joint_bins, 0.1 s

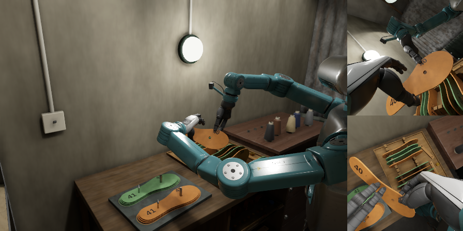R joints 119 2 -92 68 104 -87 154, 537 82 236, 7 69 -72, 13 -72 -68, 0, tips 15 40 124, 23 54 125, 6 53 124. L joints 79 36 -50 60 139 -74 -77, 598 141 228, 10 -71 -70, 2 70 -71, 83, tips 15 2 125, 24 -95 126, 6 -96 125. Torso joints 265. Base. Camera 115 996 614, 55 -78 -30, -81 -58 0

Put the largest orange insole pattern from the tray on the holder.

128 128 128 128 128 128 128 0 128 128 128 128 128 128 128 128 128 127 125 128 125 128 127 128 206 128 128 128 128 128 128 128 128 128 128 128 128 128
